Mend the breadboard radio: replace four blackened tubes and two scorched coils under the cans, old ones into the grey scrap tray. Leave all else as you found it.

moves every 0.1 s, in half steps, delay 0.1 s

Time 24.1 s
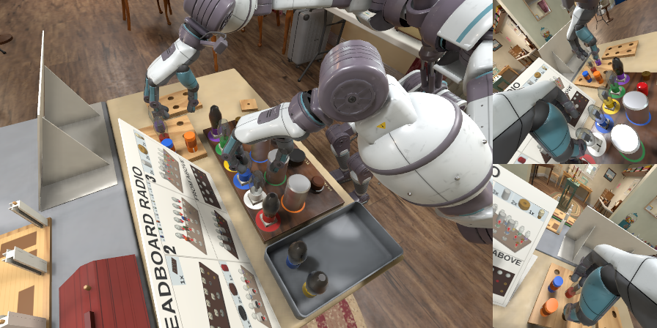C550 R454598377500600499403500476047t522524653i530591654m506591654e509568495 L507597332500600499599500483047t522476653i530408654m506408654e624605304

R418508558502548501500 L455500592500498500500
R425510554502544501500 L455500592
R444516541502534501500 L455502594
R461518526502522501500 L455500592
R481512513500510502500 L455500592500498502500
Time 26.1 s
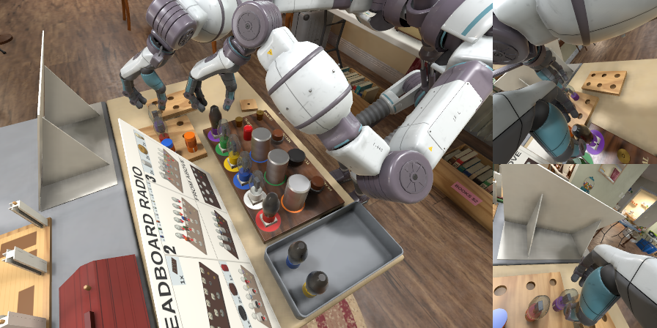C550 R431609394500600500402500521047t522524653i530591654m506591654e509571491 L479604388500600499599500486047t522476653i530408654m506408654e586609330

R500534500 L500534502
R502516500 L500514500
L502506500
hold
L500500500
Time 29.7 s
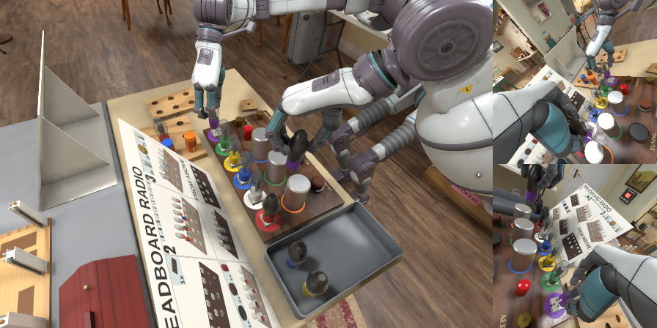C550 R479607387499600500476499403029t522532653i530582654m505581654e509583520 L529583328499600499598500483030t522468653i529417654m506418654e639599299

R500500500501500498500 L548516403500500498500
L551522407
L549532409
L551544415500502500500
L549560426e592476497
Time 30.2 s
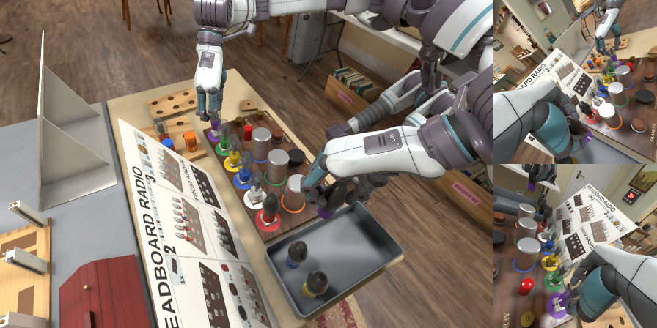C550 R480608387500600500477500403029t522532653i530582654m505581654e509583519 L543588302500600499598500482030t522468653i529417654m506418654e661596295

L546572435e604442496
L535586452e598426498
R500500502 L525592469e568444501
L511578485e538472503
L503556495e517488502
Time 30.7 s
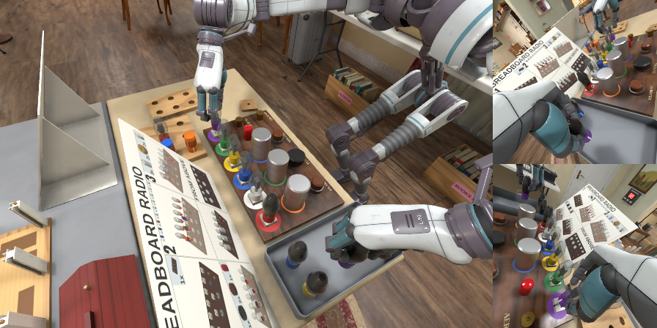C550 R480608387500600500477500403029t522532653i530582654m505581654e509583519 L554608286500600499598500480030t522468653i529417654m506418655e685584295

L500530500500500500500e506494500
hold
hold
hold
hold
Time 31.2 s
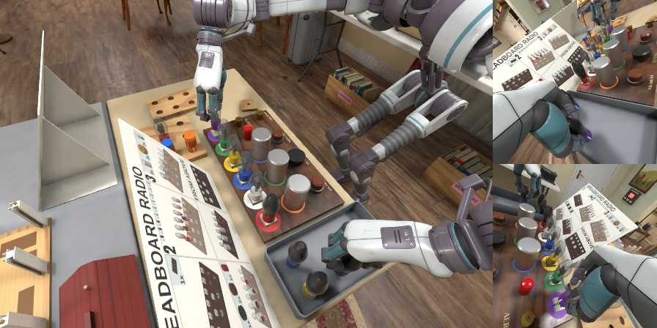C550 R480608387500600500477500403029t522532653i530582654m505581654e509583519 L554616286500600499598500480030t522468653i529417654m506418655e688582296

R502504501500498502500 L500502500
R502508501501496504500 L500504500
R502510501 L500506500
R502508501e501500506 L500506500
R500510500e501500506 L500504500
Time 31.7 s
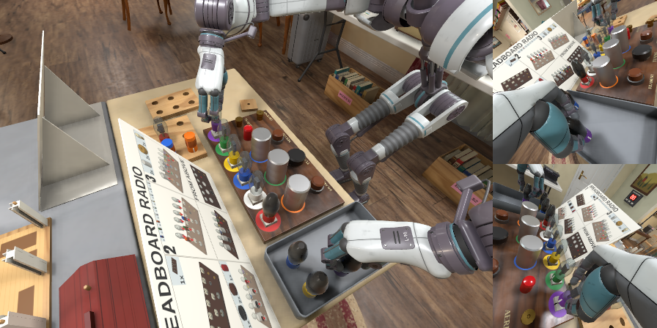C550 R480610387498600501479500402029t522532653i530582654m505581654e509584520 L554617286500600499598500480030t522468653i529417654m506418655e688582296

R500510500e501502504 L500502500
R500512500 L500504500
R500510500
R500510500
R500508500
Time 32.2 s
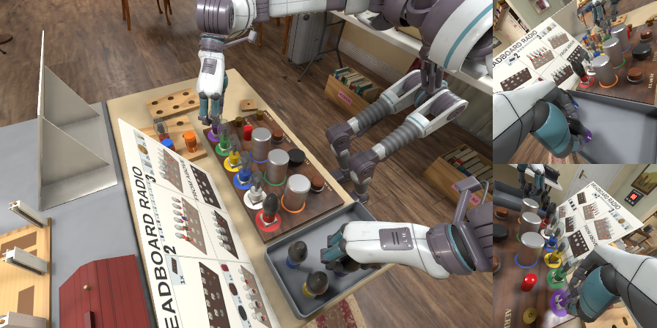C550 R480613387498600501479500402029t522532653i530582654m505581654e509585521 L554618286500600499598500480030t522468653i529417654m506418654e688582296

R500508500
R500508500
R500510500
R500512500500500500500
R500512500
